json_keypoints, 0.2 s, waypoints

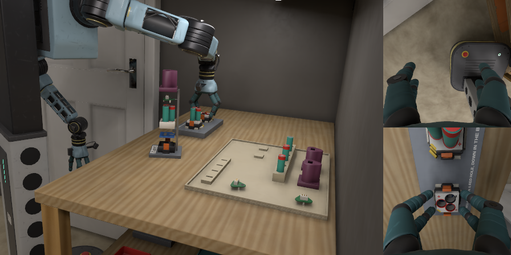R 527 -181 917, 2 0 -100, -47 88 0, 48, tips 19 -33 130, 19 32 131, -19 32 131, -19 -32 131. L 182 249 588, 0 0 -100, 0 -100 0, 112, tips 19 66 131, 19 -66 131, -19 -66 131, -19 66 131. Base. Camera -372 -1151 1224, 63 73 -27, 77 -64 5
{"right": {"points": [525.1, -181.9, 1037.2, 543.3, -211.4, 917.3, 511.2, -151.3, 917.1], "thumb": [18.9, -32.6, 130.5], "index": [18.6, 31.9, 130.7], "middle": [-18.6, 31.7, 130.8], "ring": [-18.6, -31.8, 130.8]}, "left": {"points": [182.0, 249.2, 707.6, 181.8, 183.2, 587.6, 181.8, 314.9, 587.5], "thumb": [18.6, 66.1, 131.1], "index": [18.6, -66.1, 131.0], "middle": [-18.6, -66.1, 131.0], "ring": [-18.6, 66.1, 131.0]}, "base": [0.0, 0.0, 0.000]}

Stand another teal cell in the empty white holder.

{"right": {"points": [525.1, -183.4, 1050.1, 542.9, -212.9, 930.3, 511.2, -152.9, 930.0], "thumb": [18.9, -30.1, 130.5], "index": [18.6, 29.8, 130.7], "middle": [-18.6, 29.6, 130.8], "ring": [-18.6, -29.7, 130.9]}, "left": {"points": [182.0, 249.4, 707.4, 181.8, 183.4, 587.5, 181.9, 315.1, 587.4]}, "base": [0.2, 0.1, 0.001]}
